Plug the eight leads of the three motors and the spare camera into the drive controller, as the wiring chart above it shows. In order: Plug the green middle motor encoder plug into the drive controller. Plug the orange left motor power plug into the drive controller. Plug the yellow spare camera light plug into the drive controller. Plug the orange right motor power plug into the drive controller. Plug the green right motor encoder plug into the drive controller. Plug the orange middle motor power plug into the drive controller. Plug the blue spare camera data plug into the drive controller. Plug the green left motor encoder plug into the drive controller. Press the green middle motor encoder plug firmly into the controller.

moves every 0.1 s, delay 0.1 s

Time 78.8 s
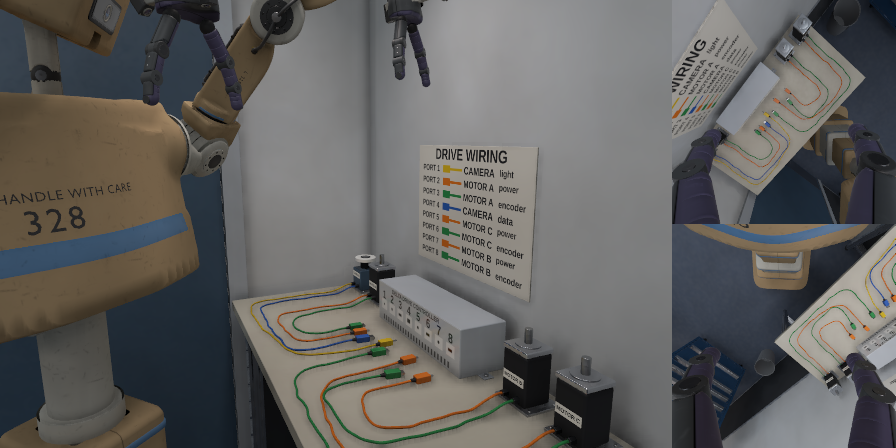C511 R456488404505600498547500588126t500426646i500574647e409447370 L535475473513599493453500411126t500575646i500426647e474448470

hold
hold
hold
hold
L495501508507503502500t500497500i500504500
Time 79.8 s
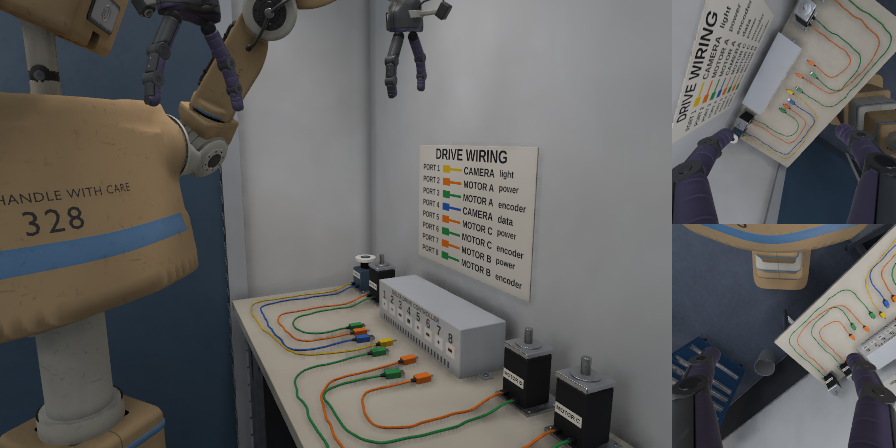C511 R457488405505600497547500589126t500426646i500574647e409447370 L535480487506598521440520423101t500560646i500442647e470446467

L505519511514510500500t500495500i500511500e496501489
L502511503507505499500t500494500i500511500e500502494
Lt500493500i500511500
Lt500492500i500511500
Lt500492500i500512500
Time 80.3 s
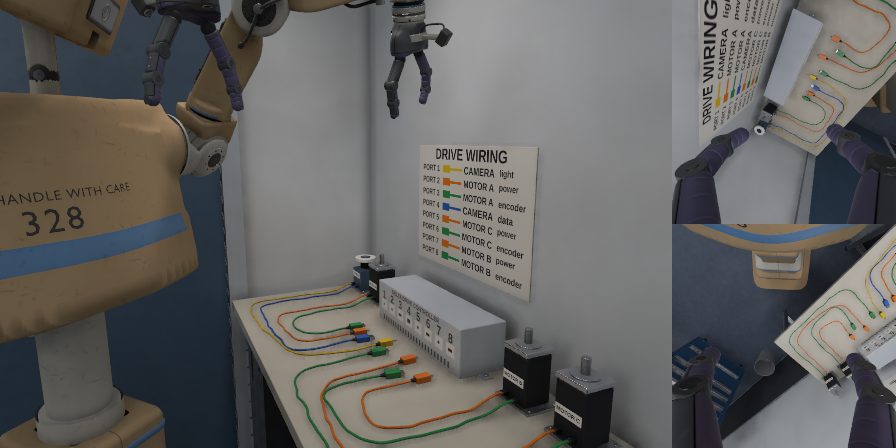C511 R457488405505600497547500589126t500426646i500574647e409447370 L537486490508594533433530432075t500550646i500459647e468446465

Lt500492500i500512500
Lt500492500i500512500
Lt500492500i500513500
L497498499t500489500i500506500
L496497499t500488500i500506500
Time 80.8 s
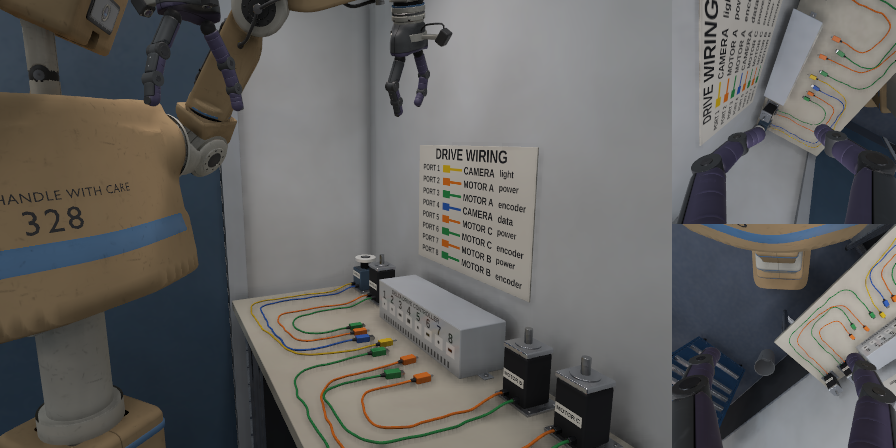C511 R457488405505600497547500589126t500426646i500574647e409447370 L537486490508594533433530432044t500537646i500476647e468446464

Lt500487500
Lt500496499i500505499
Lt500485495i500524491
Lt500496499i500505499
L499500502501499500500t500484495i500519492
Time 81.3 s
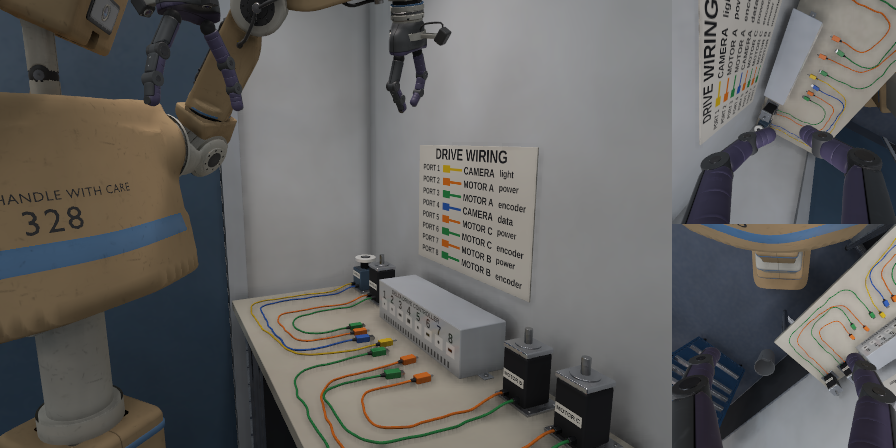C511 R457488405505600497547500589126t500426646i500574647e409447370 L536486490508594533433530432011t500519644i500491643e468446464

L502503508504496499500t500502502i500488504
L505507513506493498500e507506497
L506512513507491496500t500507503e505504498
L506515511505490495500e503502499
L505519508503490493500e500499502
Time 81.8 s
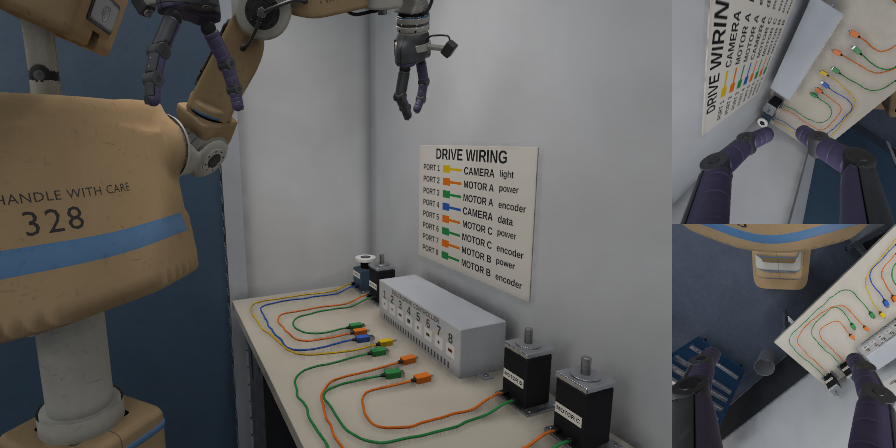C511 R457488405505600497547500589126t500426646i500574647e409447370 L540491495507591542443538427024t500521646i500480646e470447464

L504524505500488492500e498497504
L501528500497487492500e497496505
L499532496494485492500e498497505
L497535493492482491500e500498506
L495536491490479491500e502499507
